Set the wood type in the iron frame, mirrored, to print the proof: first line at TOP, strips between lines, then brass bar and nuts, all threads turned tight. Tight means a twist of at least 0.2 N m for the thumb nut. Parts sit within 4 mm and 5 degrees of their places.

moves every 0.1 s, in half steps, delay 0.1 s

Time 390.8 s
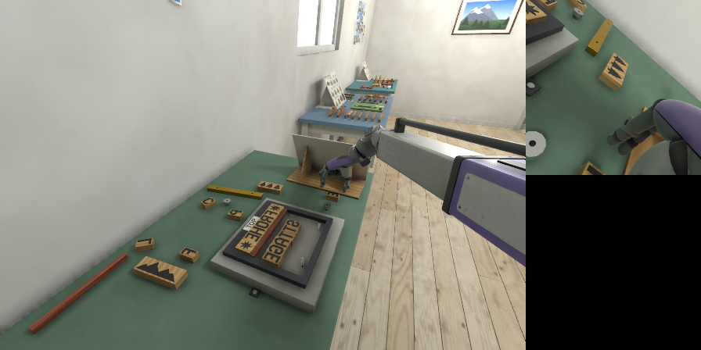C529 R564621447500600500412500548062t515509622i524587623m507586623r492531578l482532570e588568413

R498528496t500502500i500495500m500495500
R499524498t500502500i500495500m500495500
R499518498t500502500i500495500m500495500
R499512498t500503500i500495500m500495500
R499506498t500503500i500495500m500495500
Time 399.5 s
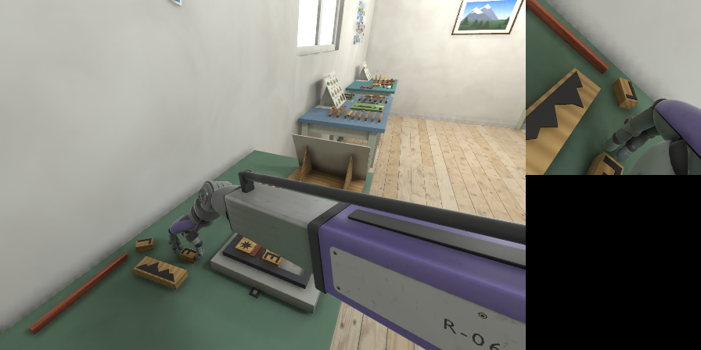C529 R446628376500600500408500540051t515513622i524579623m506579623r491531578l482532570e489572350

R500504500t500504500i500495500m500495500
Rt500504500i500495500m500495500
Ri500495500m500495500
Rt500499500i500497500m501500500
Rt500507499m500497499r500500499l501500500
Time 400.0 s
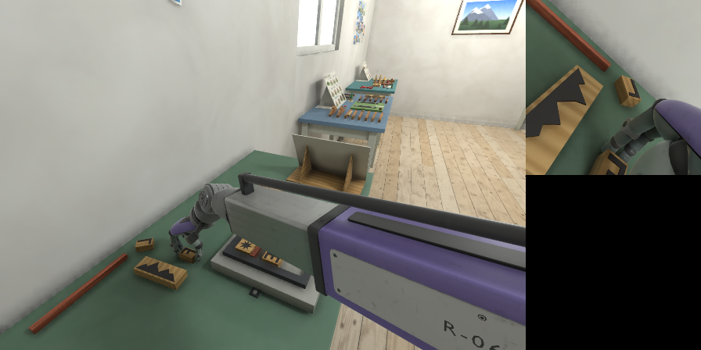C529 R446629376500600500408500540043t515515623i524573623m506573623r491531578l482532570e489572350

Rt501515497i499495499m500494498r501499496l501499497
R502492499t502521495i499492499m499491497l502499496
R502478499t502519495r500499496
R505460502t502519496i499489499m500488497r500499496l502500496
R513444502500502500500i499488498r500499496l501499496
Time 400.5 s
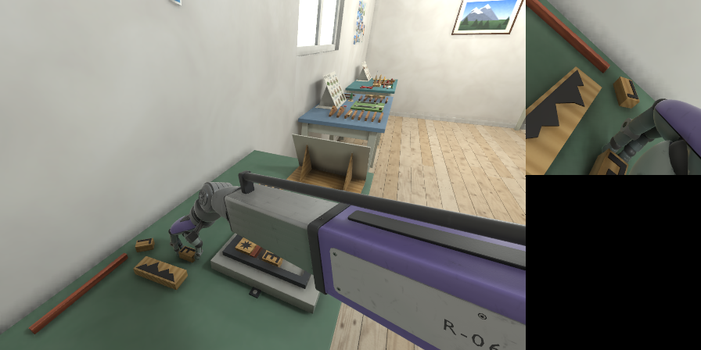C529 R446626376500600500408500540040t515518622i524573623m506573623r492530575l483531566e489569350

R534436511t501518496r500499496l501499496
R563434525t501519496i499489498m499489497r500499496l501499496
R590444535500502500500i499490498r500499496l501500497
R608464544
R613484548500502500500m500490497r500499496l500500498
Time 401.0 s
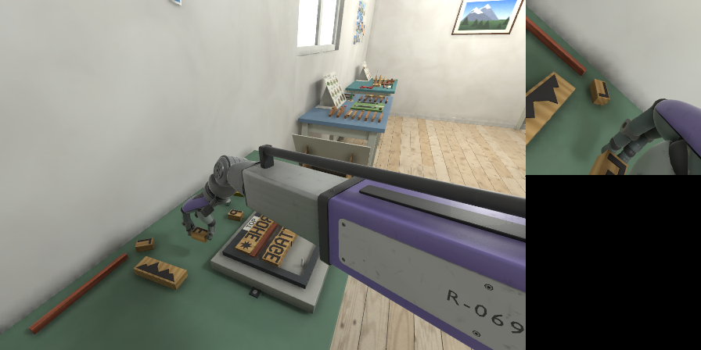C529 R458613381500600500409500542040t515517622i524572623m506572623r492529570l484530560e500558353

R614496547500502500500
R617498548
R616498546501502497500r500500497l500501499
R614498547501504497500
R616500546
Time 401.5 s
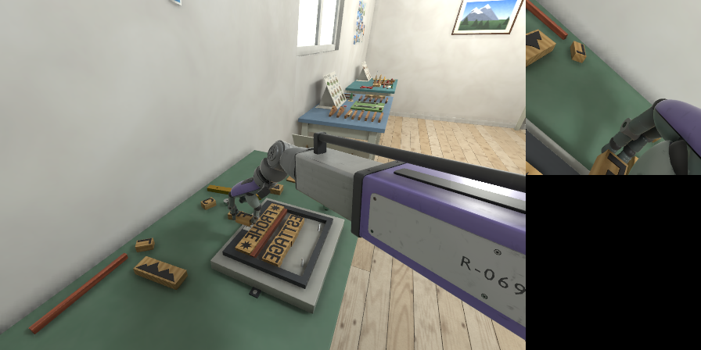C529 R491611395500600500410500543040t515517622i524572623m506572623r492528566l483530557e530556364

R614500547
R614500547499502498500r500501498
R600502541
R582506533500502500500
R561508524502502499500
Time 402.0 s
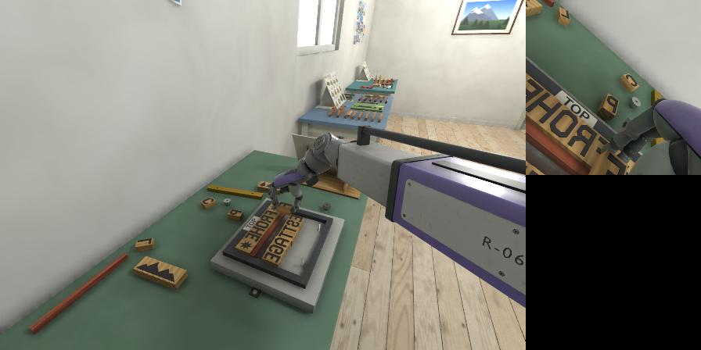C529 R519611406500600500411500545040t515517622i524572623m506572623r492529564l483531557e552557374

R541510517
R523510508
hold
hold
hold
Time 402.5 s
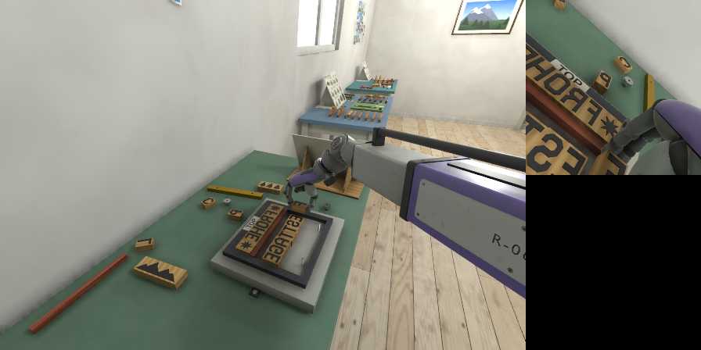C529 R527614410500600501411500546040t515517622i524572623m506572623r492529564l483531557e557559376

hold
hold
R496498497
hold
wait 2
R502510499
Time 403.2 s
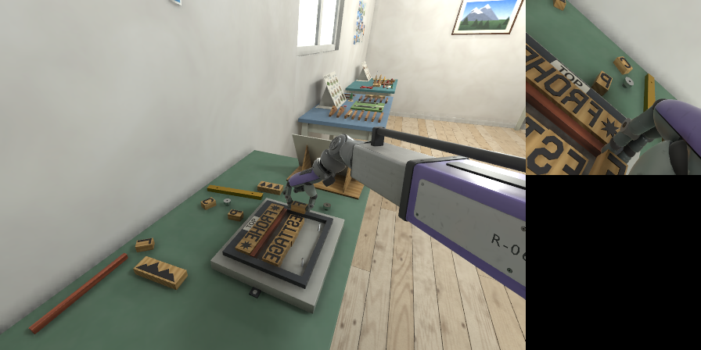C529 R526613410500600501411500546040t515517622i524572623m506572623r492529564l483531557e557559375

R504522498497500499500
R501522497
R498512496
R497504495
R498500492
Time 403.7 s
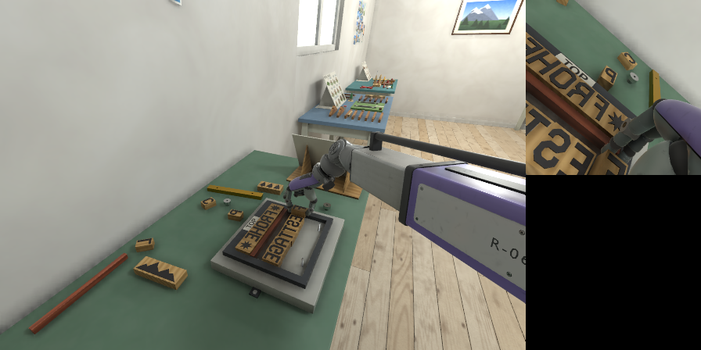C529 R527617409501600499411501546040t515517622i524572623m506572623r492529564l483531557e557562376

hold
hold
R499498498
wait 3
R499502498502498499500
R500504500
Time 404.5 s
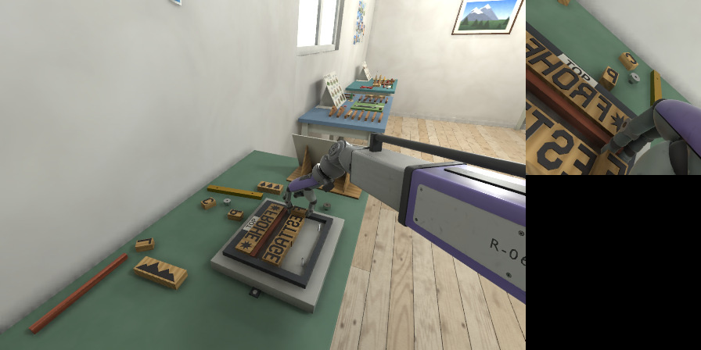C529 R526618409501600499411501546040t515517622i524572623m506572623r492529564l483531557e556562375

R500506500
R499508498
R499508498
R499510498
R499510498
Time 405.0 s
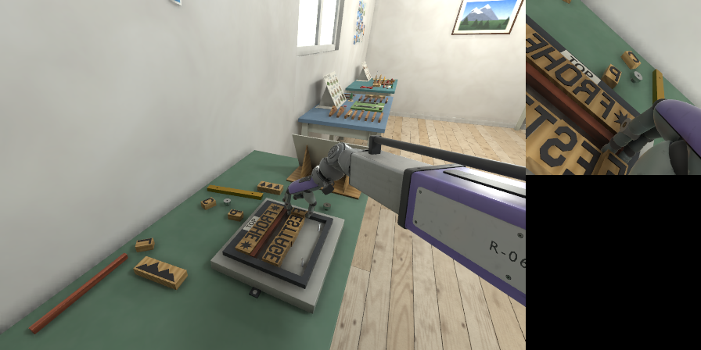C529 R526620409501600500411501545040t515517622i524572623m506572623r492529564l483531557e556564375

R499510498
hold
hold
hold
R502496499t502514497i499494499m499493498
Rt500504500i500498500m500498500
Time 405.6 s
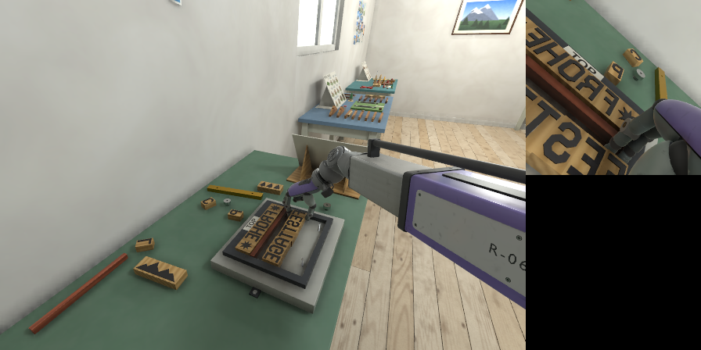C529 R526622409501600500411501545040t515517622i524572623m506572623r492529564l483531557e556566375

Rt500499500i500501500m500501500r500500499
R497498499r500500501
R499498498t500499500i500501500m500501500r499500500
Ri500501500m500501500r500500499
R504498498t500497500i500503500m500504500r500500499
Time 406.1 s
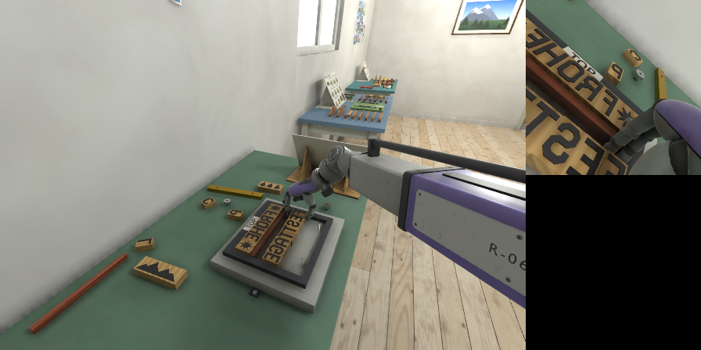C529 R526621409501600500411501545044t515514622i524574623m506573623r492529565l483531557e556565375

R504496498t500495500i500508500m500509500r500500503l500500502
R503488496t500497500l500500509
R500478496t500499500r499502509l500500506
R488466491t500502500l500501509
R469460485r499501505l500501506
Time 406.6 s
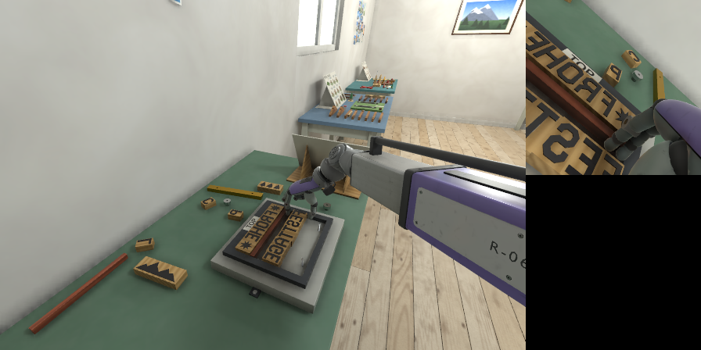C529 R527618408501600500411501545056t515511622i524581623m506582623r492529572l483531563e556562374

R435466472r500501503l500501506
R403480459r500501503
R382490450
R378494448501498502500l500501502
R375496445
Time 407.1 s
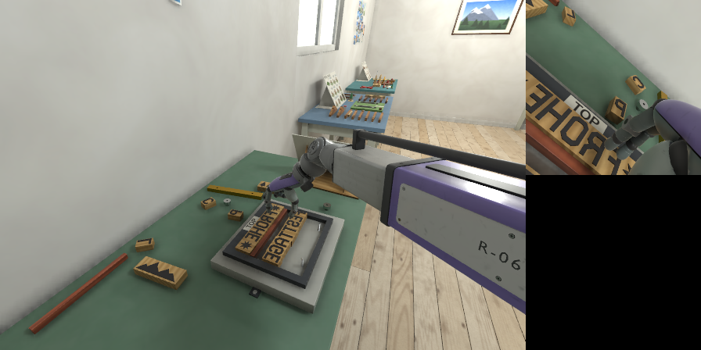C529 R505613399501600500411501545054t515512622i524581623m506582623r492531578l482532569e536558365

R377498446
R376498447
R377498449
R377498449
R377498446
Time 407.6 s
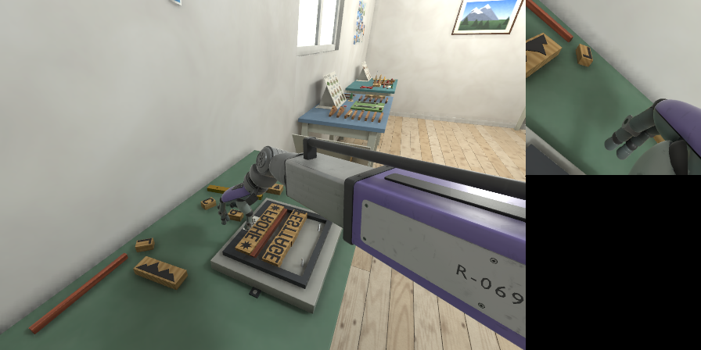C529 R473612386501600500410501544054t515512622i524581623m506582623r491532578l482532570e509558354

R377498446
R377498446499498503500
R378498448
R378500448
R378500448
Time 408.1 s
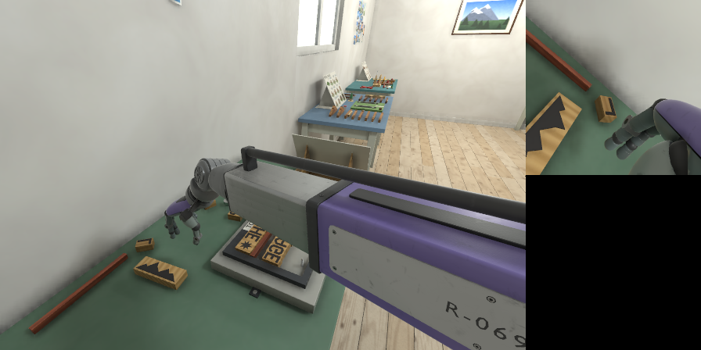C529 R444612373501600500410501544054t515512622i524581623m506582623r491532578l482532570e487558346

R378498448
R378498448
R378498448
R378500448
R384502449501498502500
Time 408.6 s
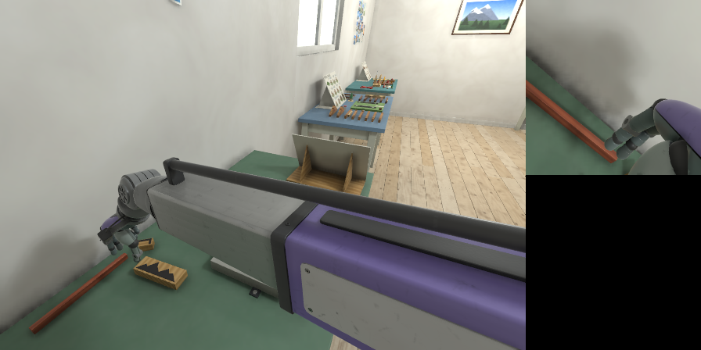C529 R409612358501600500410501544054t515512622i524581623m506582623r491532578l482532570e452558334

R399506457
R423512467
R452518478499500503500
R473520488
R490514494
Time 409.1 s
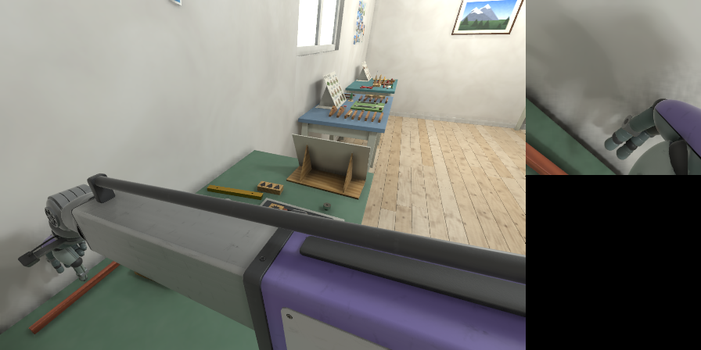C529 R388616350500600500410500543054t515512622i524581623m506582623r491532578l482532570e435562328

R499504498
hold
hold
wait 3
R505498502
hold
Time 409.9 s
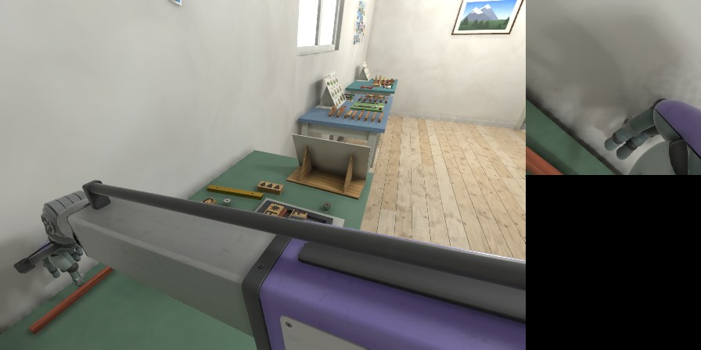C529 R387618349500600500410500543054t515512622i524581623m506582623r491532578l482532570e435563328

hold
R502496499
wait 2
R504508503t500504500i500497500m500496500
R505518504t500505500i500495500m500494500
R506522506m500494500
